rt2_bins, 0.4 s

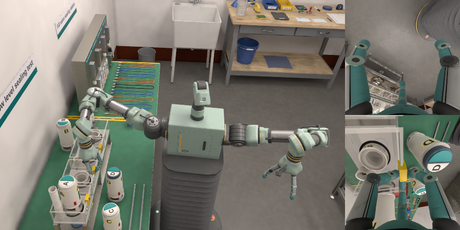R 219 -496 229, 15 16 -98, 42 88 20, 14, tips 0 -16 146, 14 8 146, -11 6 145. L 303 399 390, 0 0 -100, -26 -97 0, 142, tips 0 82 147, 71 -41 147, -71 -41 147. Base. Camera 1221 -51 1447, -78 -5 -63, -10 99 5

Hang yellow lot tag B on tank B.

0 128 128 124 128 128 128 223 128 121 131 136 134 132 122 131 130 128 128 128 128 128 128 0 128 128 128 128 128 128 128 128 128 128 128 128
